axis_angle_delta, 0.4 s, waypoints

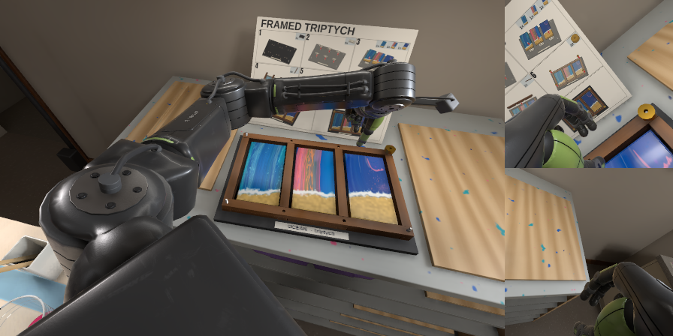R 442 -266 211, -1 1 -100, 100 1 -1, 28, tips 15 25 124, 24 68 126, 6 69 125, -10 40 66, -21 39 60. L 578 219 90, 2 0 -100, -83 -55 -2, 35, tips 15 -22 124, 24 -71 125, 6 -71 125, -10 -40 66, -22 -40 59. Base. Head 49 50. Camera 73 58 497, 42 49 -77, 76 -65 0

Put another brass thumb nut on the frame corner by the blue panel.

right position: 0.0 0.1 0.0; rotation: -0.97 0.00 -0.24 0.1; gripper: 2.8; thumb: 0.0 0.0 0.0; index: 0.0 0.0 0.0; middle: 0.0 0.0 0.0; ring: 0.0 0.0 0.0; little: -0.1 0.0 -0.1
left position: -11.2 12.2 -0.2; rotation: -0.01 0.06 -1.00 10.4; gripper: 3.4; thumb: 0.0 0.0 0.0; index: 0.0 0.0 0.0; middle: 0.0 0.0 0.0; ring: 0.0 0.0 0.0; little: 0.0 0.0 0.0
base: 0.0 0.0 0.0
head: -0.1 0.0
